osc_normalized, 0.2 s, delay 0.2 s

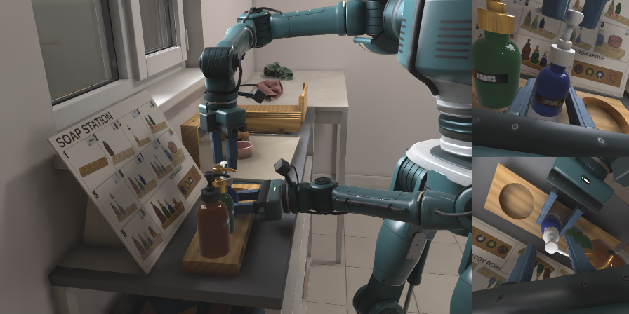R 488 -164 990, 0 0 -100, -24 97 0, 46. L 485 -161 892, 86 -50 -12, -50 -86 1, 46. Base. Camera 749 650 1315, -31 -88 -35, -94 35 -5

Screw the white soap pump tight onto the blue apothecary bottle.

[-0.002, -0.001, -0.065, 0.002, 0.004, 0.096, 0.86, 0.000, 0.000, 0.000, 0.000, 0.000, 0.000, 0.33, 0.000, 0.000, 0.000]
